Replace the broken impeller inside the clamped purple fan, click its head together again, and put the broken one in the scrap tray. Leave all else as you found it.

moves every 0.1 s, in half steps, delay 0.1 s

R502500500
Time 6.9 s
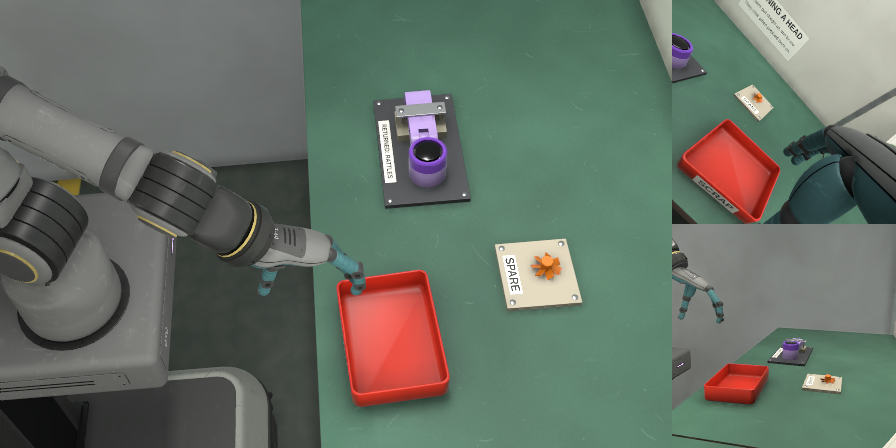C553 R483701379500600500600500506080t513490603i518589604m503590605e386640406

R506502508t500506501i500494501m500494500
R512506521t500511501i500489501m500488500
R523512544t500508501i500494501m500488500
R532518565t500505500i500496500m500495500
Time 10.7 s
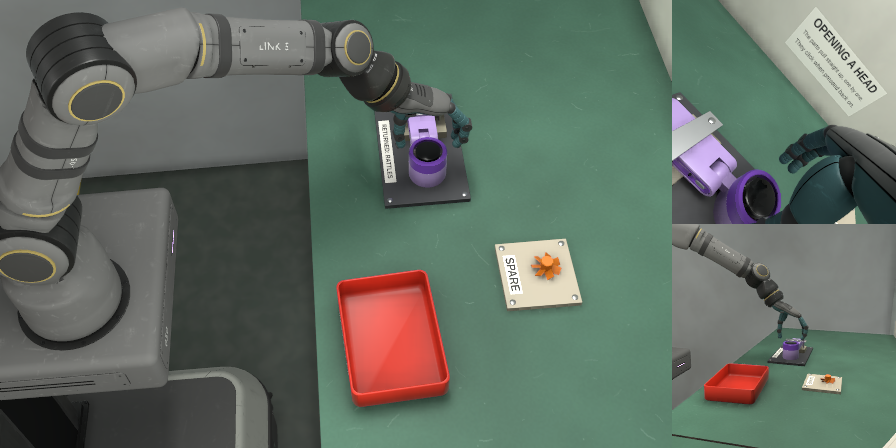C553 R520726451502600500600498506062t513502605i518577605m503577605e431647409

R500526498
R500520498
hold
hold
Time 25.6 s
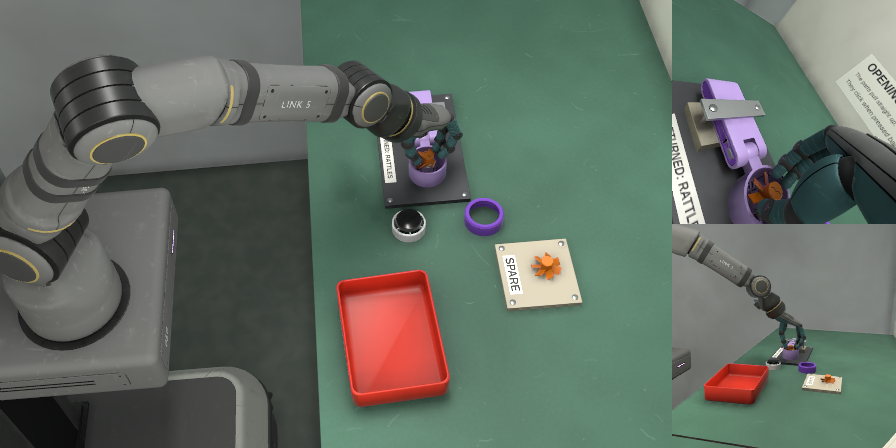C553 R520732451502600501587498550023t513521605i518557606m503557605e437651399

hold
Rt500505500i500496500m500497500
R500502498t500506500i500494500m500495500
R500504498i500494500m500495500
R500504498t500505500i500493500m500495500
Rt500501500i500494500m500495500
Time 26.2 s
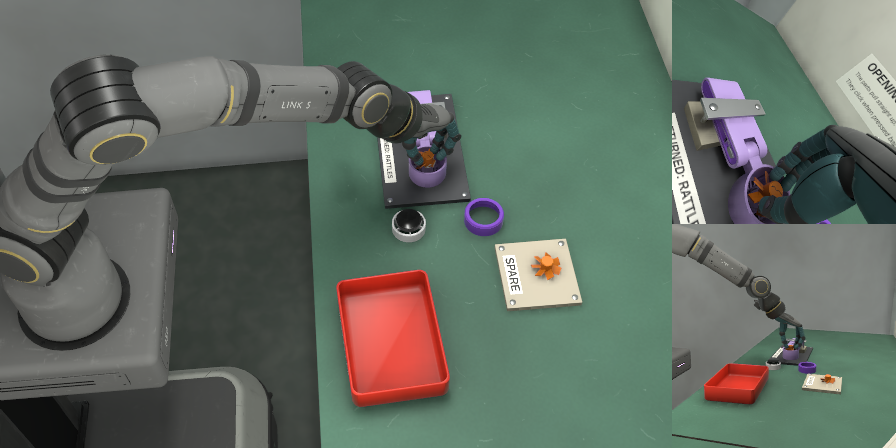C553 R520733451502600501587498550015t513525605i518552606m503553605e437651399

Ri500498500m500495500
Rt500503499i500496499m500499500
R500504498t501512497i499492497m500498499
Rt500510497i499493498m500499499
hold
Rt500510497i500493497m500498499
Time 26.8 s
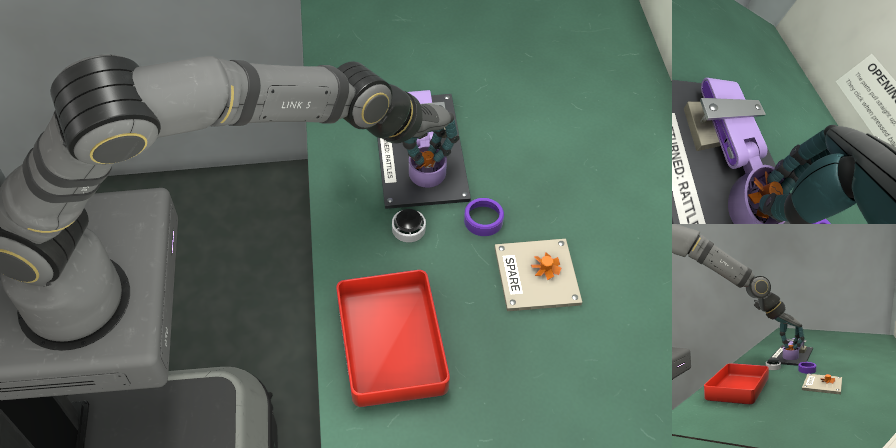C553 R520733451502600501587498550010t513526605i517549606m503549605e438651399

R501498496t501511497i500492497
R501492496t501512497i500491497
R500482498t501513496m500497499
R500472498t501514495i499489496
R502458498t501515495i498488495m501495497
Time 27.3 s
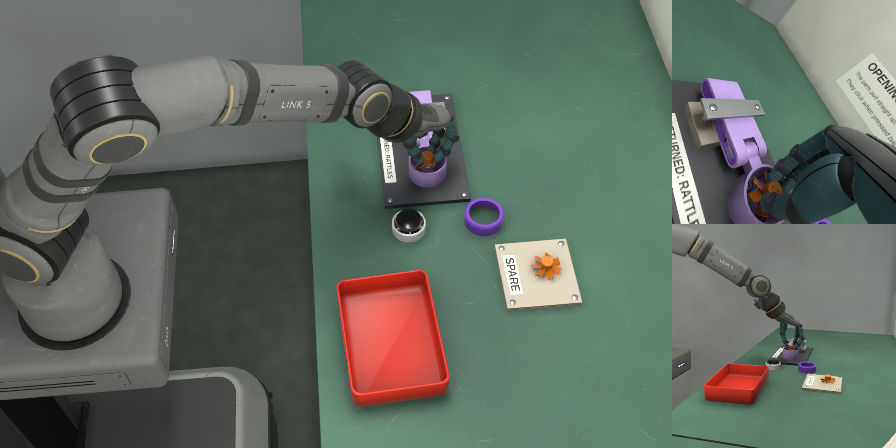C553 R519732451501600501587499549009t513528605i519549606m503549605e437651399

R500452498t501516495i498487495
R500470498t501508497i499494498m500498499
R500484500t502508497m500499500
Rt500497502i501499501m500500502
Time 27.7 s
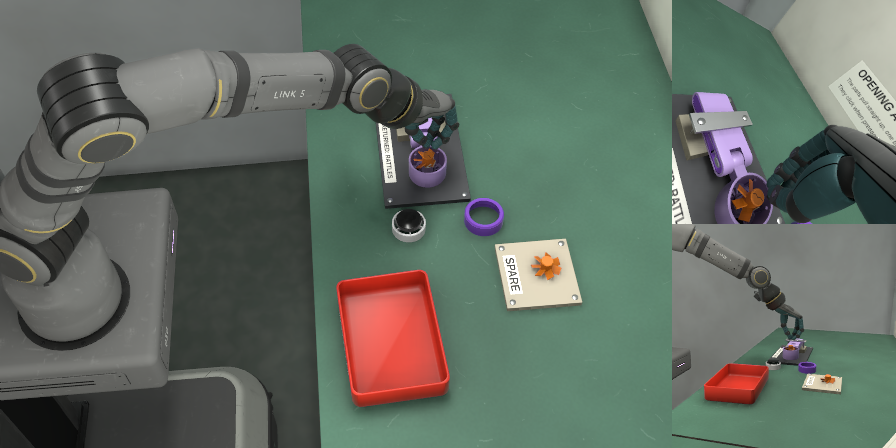C553 R520725451502600501587498549000t512537602i517543604m504545603e435650398

Ri501498501m500499502
Rt500499502m500498502
Rt501494501i500506500m500506501
Rt501489500i501513500m500512500
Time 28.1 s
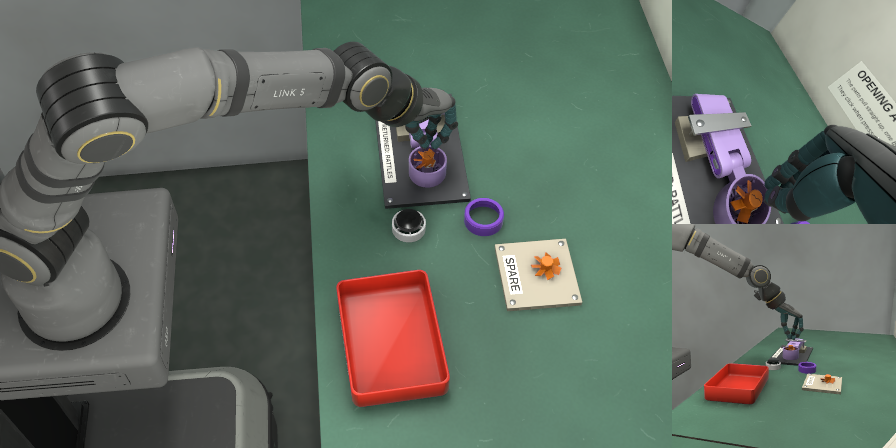C553 R520725451502600501587498549000t512533604i518543606m504544605e435650398

Rt501489500i500515501m500512500
Rt500492500i500510500
hold
hold
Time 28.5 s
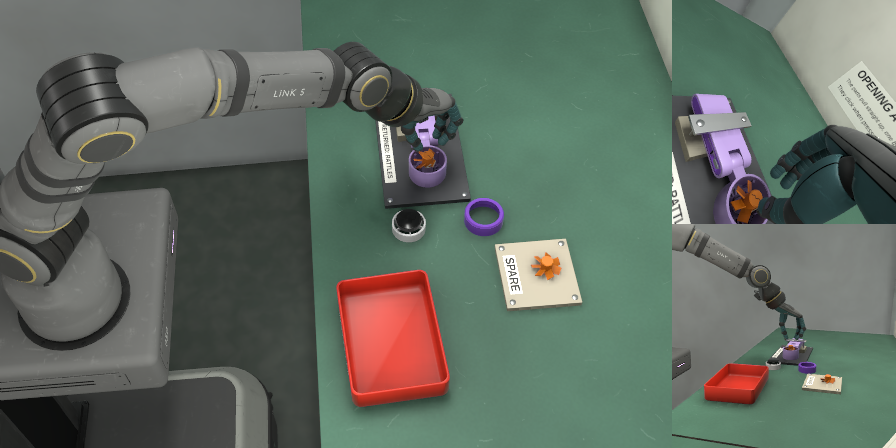C553 R520725451502600501587498549021t513522604i518557606m504557605e435650398

hold
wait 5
R500512500
R500524500
R500532500
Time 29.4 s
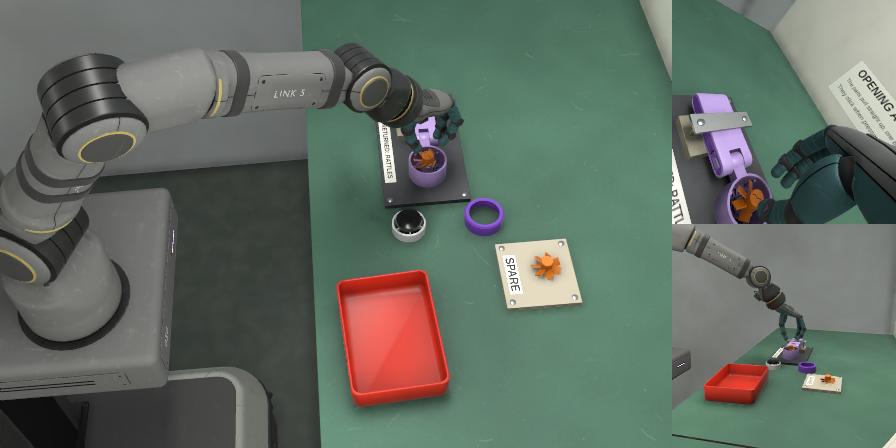C553 R520726451502600501587498549022t513522604i518557606m504557605e435650398

R500532500
R500526498
R500520498
hold
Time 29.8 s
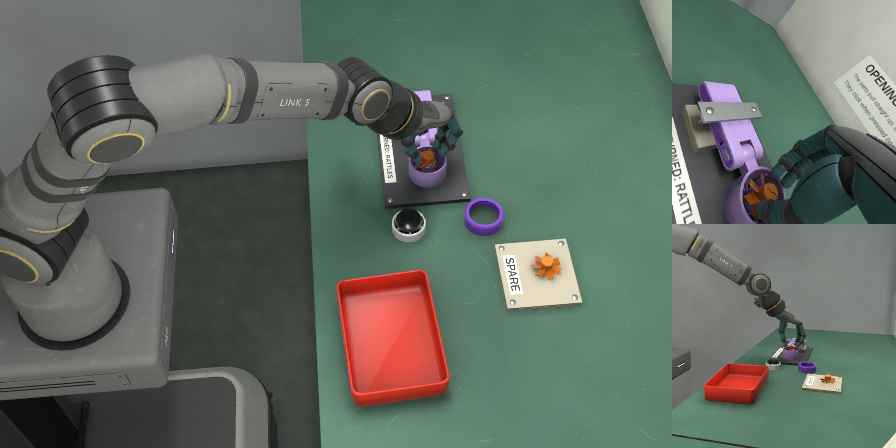C553 R520731451502600501587498549022t513522604i518557606m504557605e437651399

hold
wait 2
R500504498t500505500i500494500m500495500
R500506498
Rt500505500i500494500m500495500
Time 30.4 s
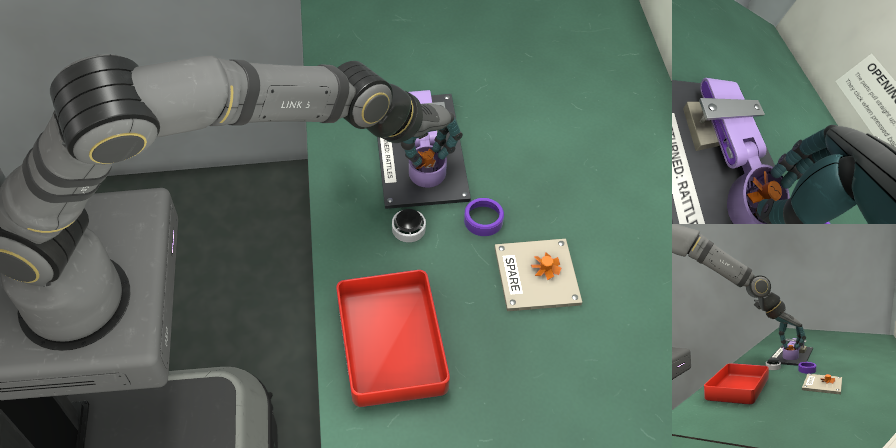C553 R520732451502600501587498549021t513522604i518556606m504556605e437651399

R500504498t500505500i500493500m500495500
Rt499505500i500494500m500495500
Rt499506500i499499500m500497500
Rt499508499m500500499
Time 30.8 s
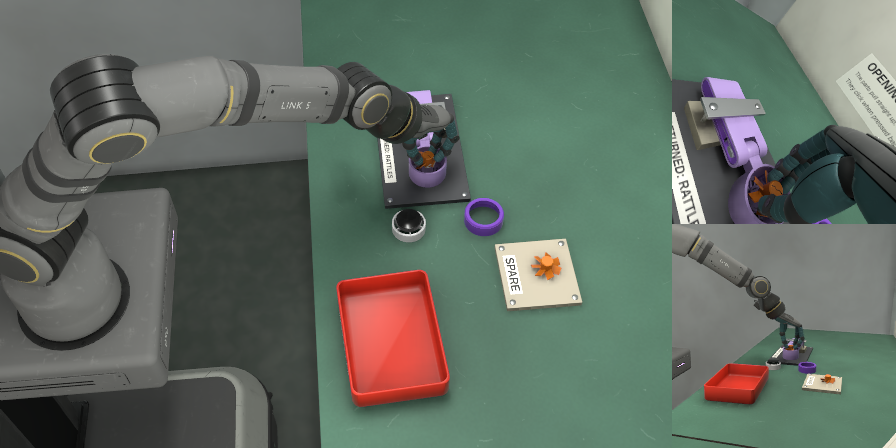C553 R520733451502600501587498549012t514525605i518550607m504550606e437651399

Rt500510497i499491497m500497498
Ri500489497
R500504498t500510497i500488497m500495499
R500500498t500511496
R498494498t499513496i499489496
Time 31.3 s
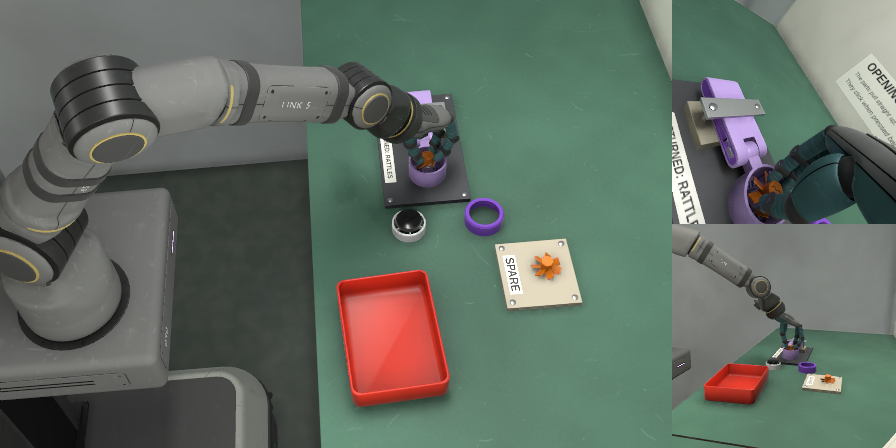C553 R520733451502600501587498549009t514526605i519549607m504549605e437651399

R498484498
R498472498t500515495i498488495m500495498
R500458498
R498454498t502516495i498487495m500494497
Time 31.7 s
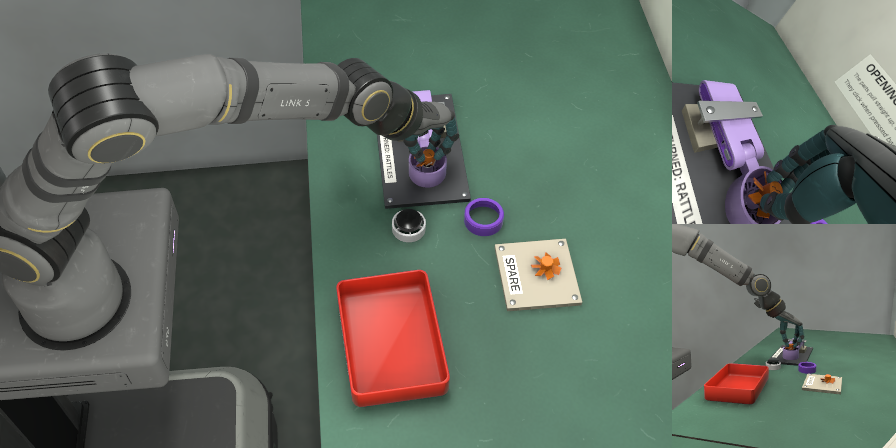C553 R520730451502600501587498549008t512527605i518548606m503549606e437651399

R500470500t502517494i499487495
Rt503518494i499486495m501493497
Rt503520493i499485494
hold
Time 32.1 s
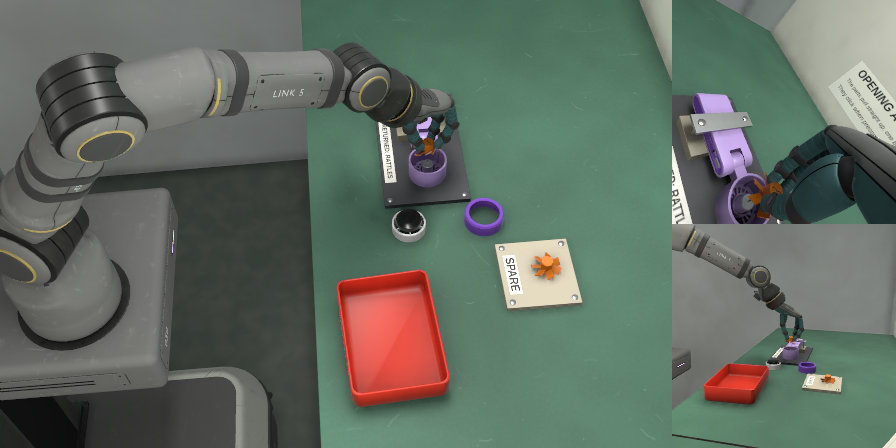C553 R519725451502600501587498550008t513527605i518548606m503549606e435649398

Rt503522492i498484493m500492496
R501498496t503522491
R498498483500502500500t503520493i498485494
R493498468500506500500t503517494i499487495m501494497
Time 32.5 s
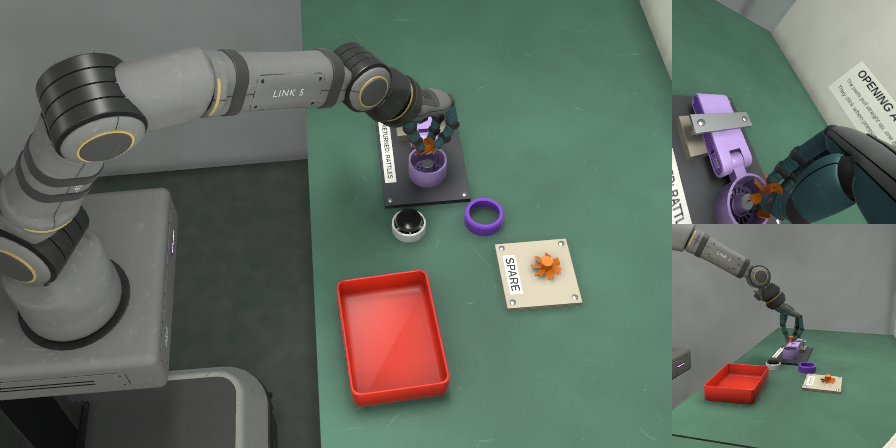C553 R519725451502600501587498549008t513528605i518548606m503549606e435649398

R488496444500512500500t502515495i499488495
R482496424500518500500t502513496i499489496m501495497
R477496402500522500500t502512496i499490496
R474498387500526500500
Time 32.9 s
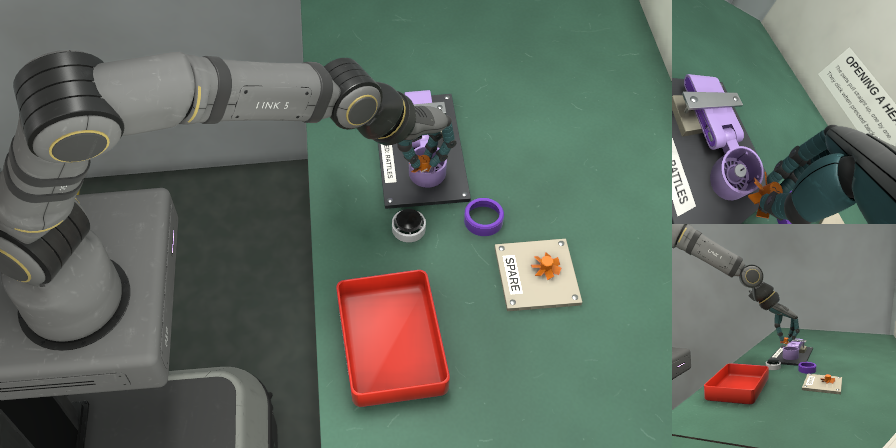C553 R517724438502600501591498541008t513527605i518548606m503549606e428646396

R472502379500526500500t501512497i499491497m500496498
R473504377500528500500t501511497
R473506377500528502500
R473506377500528502500
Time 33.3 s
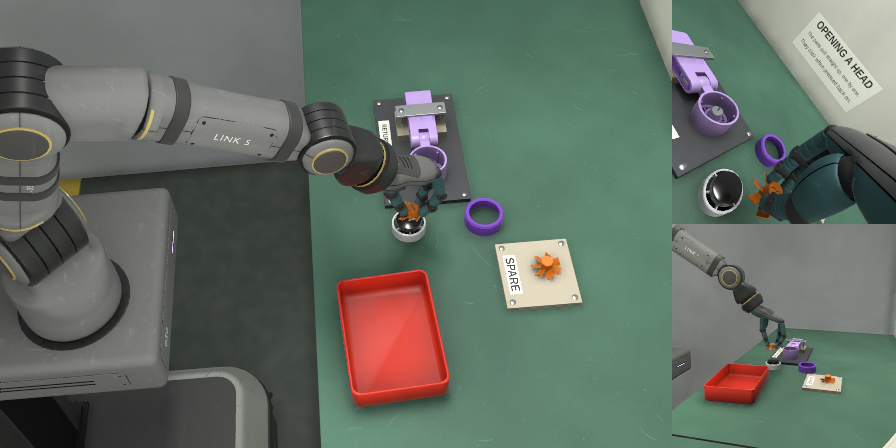C553 R513725420503600501596497527009t513526605i518548606m503548605e420643394

R473508377500528502500
R472508379500528500500
R474508389500526500500e474496490
R477506402500522500500
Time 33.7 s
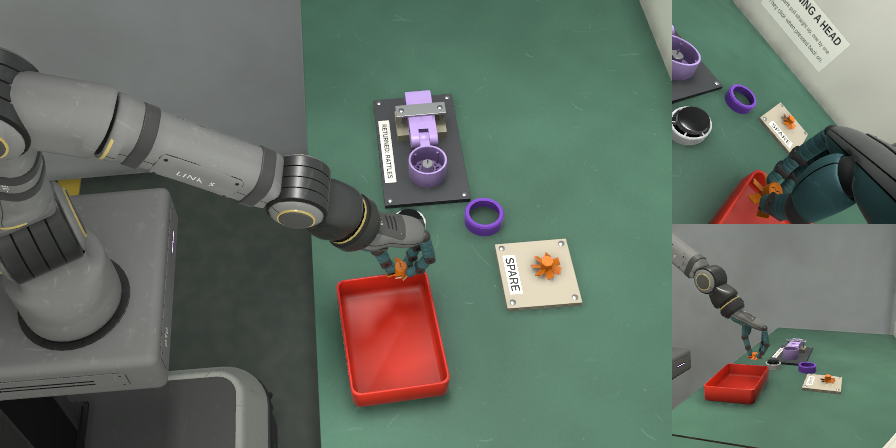C553 R508726399502600501599498511009t513526605i518548606m503548605e414641393

R483506422500518500500
R487504442498512500500
R491502467498508502500
hold
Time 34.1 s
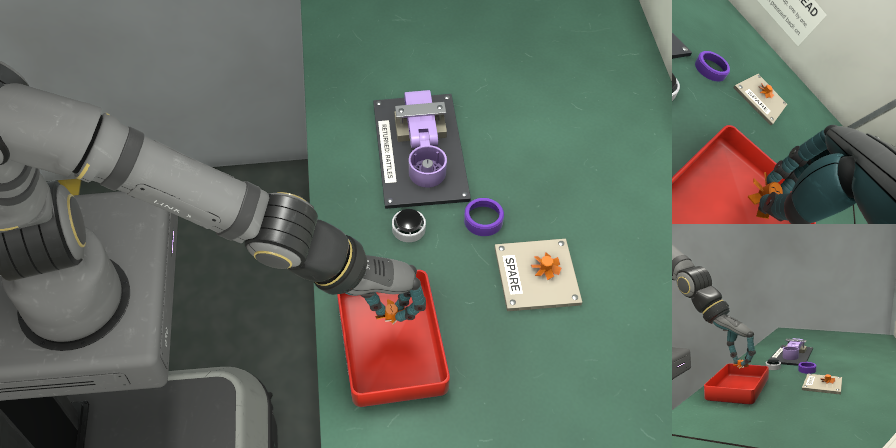C553 R505727386503600500600497501009t513526605i518548606m503548605e411641391

R499500496
R500500498500500500500
hold
hold
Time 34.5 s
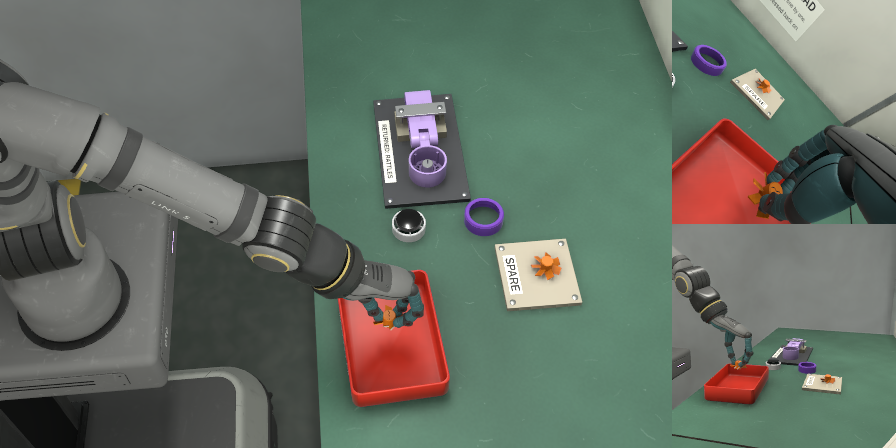C553 R504727385502600500600498500009t513526605i518548606m503548605e410641391

R502516500
R502534500
R502548500
R502550500
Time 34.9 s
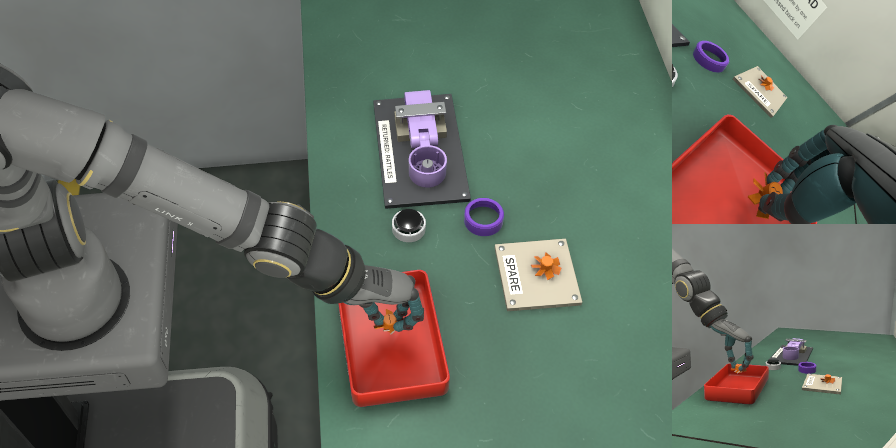C553 R504731385502600500600498500009t513526605i518548606m503548605e412642390

R500544500
R500536500
R500524500
R500516500
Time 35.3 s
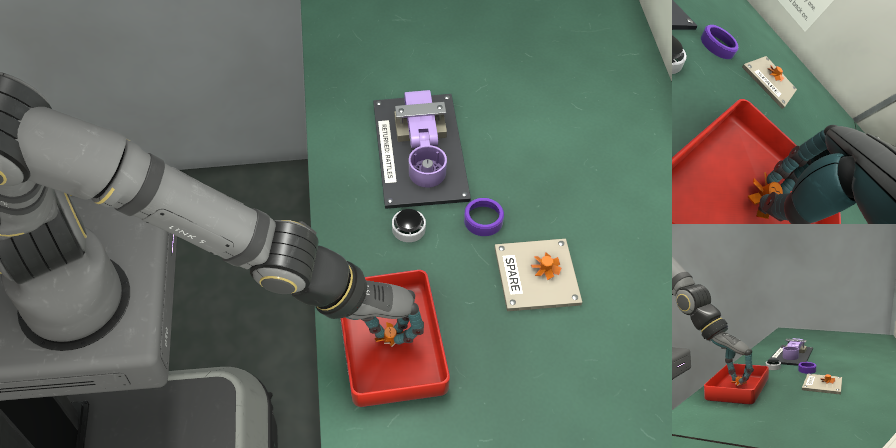C553 R504738385502600500600498500009t513526605i518548606m503548605e416643387

hold
hold
hold
Rt499495500i500503501m500503500
Rt500494500i500503500
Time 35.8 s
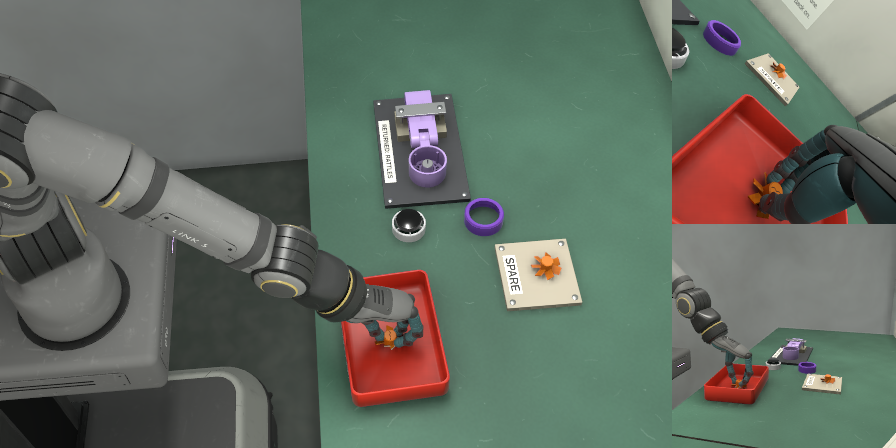C553 R504740385502600500600498500009t513526605i518548606m503548605e417644386

Rt500494500i500503500m501503500
Rt500493500i500503500m500503500
Rt499494500m500503500
Rt499495500i500503500
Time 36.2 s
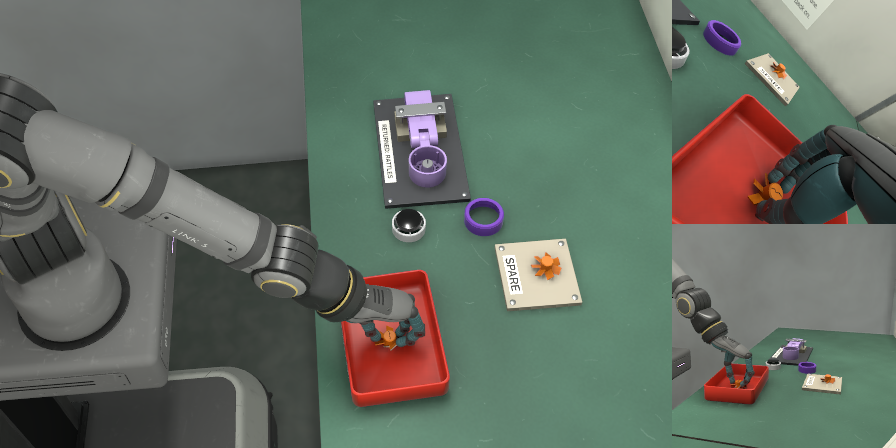C553 R504740385502600500600498500018t513520605i518551607m503552605e417644386

Rt499498500i500503500m501503500
Rm501503500
hold
Rm500503500
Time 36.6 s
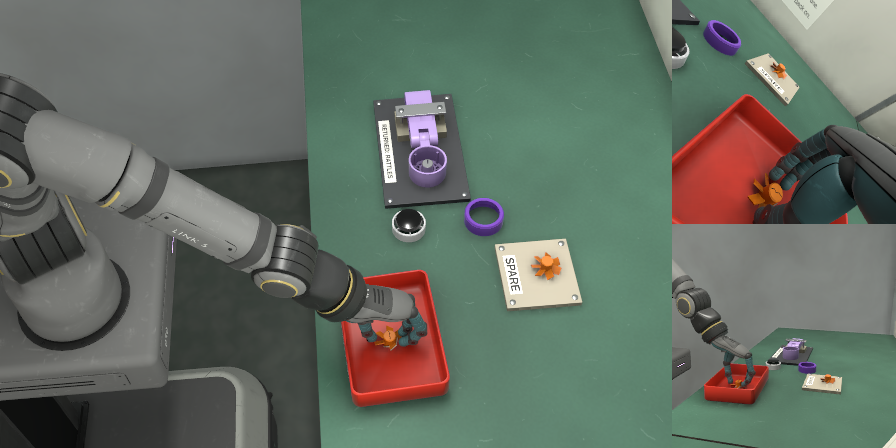C553 R504740385502600500600498500026t512516605i518555607m504555605e417644386

Rm500503500
Rm500503500
Rm500504500
R502498500m500504500
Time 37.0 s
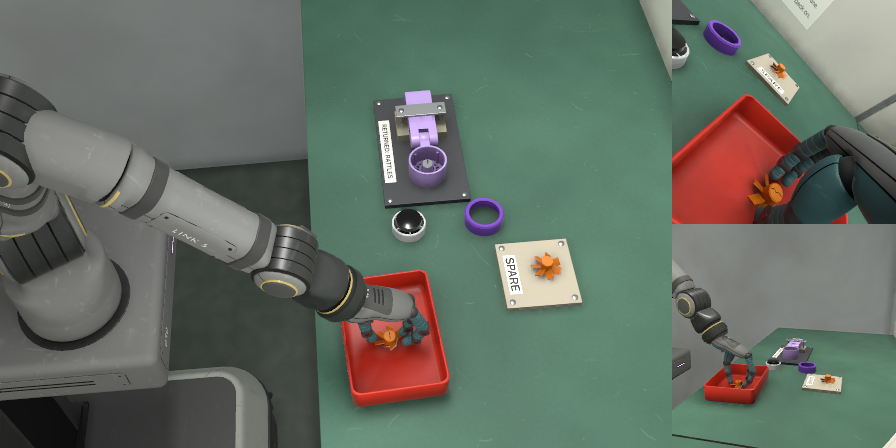C553 R504740385502600500600498500028t512516605i518555607m504559605e417644386

R502484500t500501499m500504500
R502466500m500504500
R506444501m500504500
R515432506500502500500m500504500
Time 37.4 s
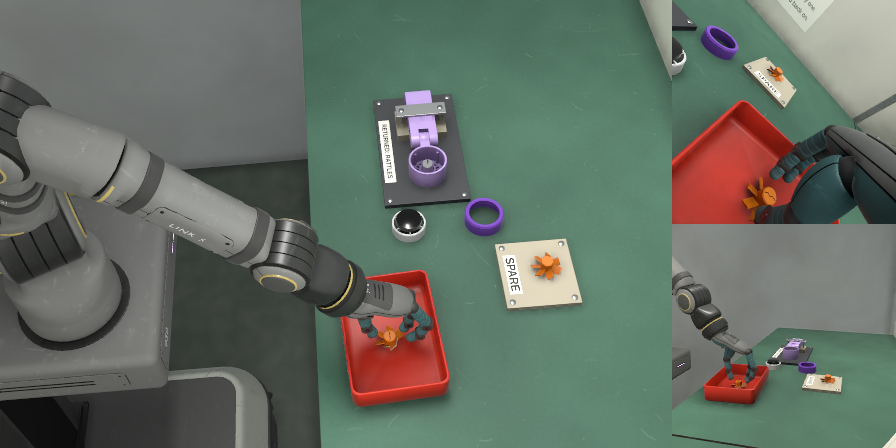C553 R505735385502600500600498500030t512517604i518555607m504564605e414643388

R539440519500506500500m500504500
R565456531500510500500m500504500
R590476545500514500500m500504500
R605488551500516500500
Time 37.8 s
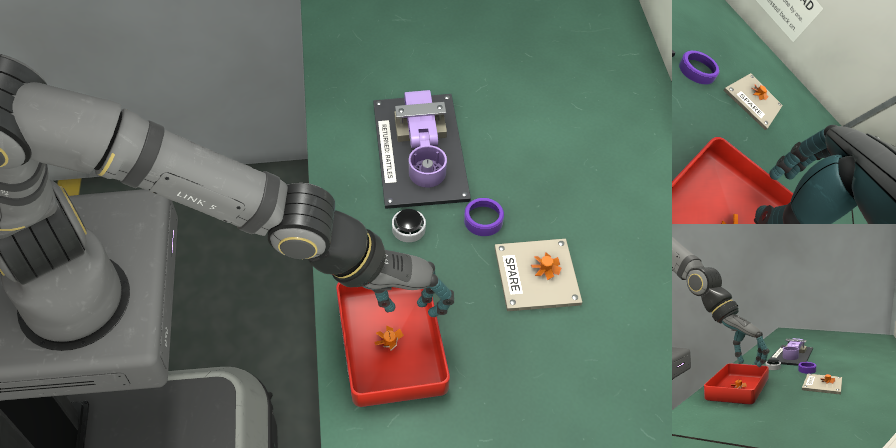C553 R512727388502600500600498496032t512517604i518555607m504569605e415642391

R614496557500516500500
R616500557500518500500
R618502558500518498500
R616502557498518498500
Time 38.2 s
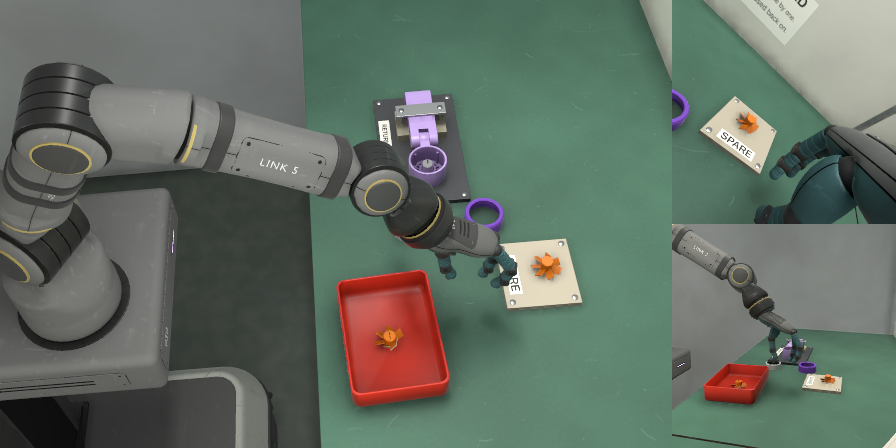C553 R531726398501600500599499486033t512517604i518555607m504571605e430648393

R609502554498516498500e588568526
R596500548500514498500
R575500538500510498500
R555500527500508498500
